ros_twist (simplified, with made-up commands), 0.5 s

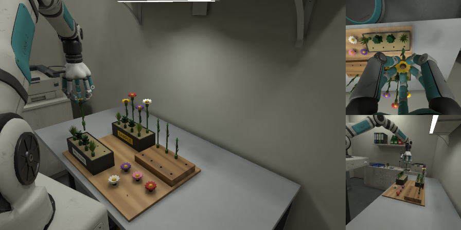R 573 414 259, 0 -1 -100, 96 27 -1, 32, tips 0 -25 146, 22 -7 146, 13 19 146, -15 19 146, -23 -8 146. Camera -31 -311 589, 82 40 -41, 46 -89 4

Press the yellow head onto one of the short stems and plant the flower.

twist: {linear: {x: 0.000, y: -0.001, z: -0.011}, angular: {x: 0.00, y: 0.00, z: 0.00}}
gripper: {position: 0.017}
thumb: {thumb_x: 0.000, thumb_y: 0.000, thumb_z: 0.000}
index: {index_x: 0.000, index_y: 0.000, index_z: 0.000}
middle: {middle_x: 0.000, middle_y: 0.000, middle_z: 0.000}
ring: {ring_x: 0.000, ring_y: 0.000, ring_z: 0.000}
little: {little_x: 0.000, little_y: 0.000, little_z: 0.000}
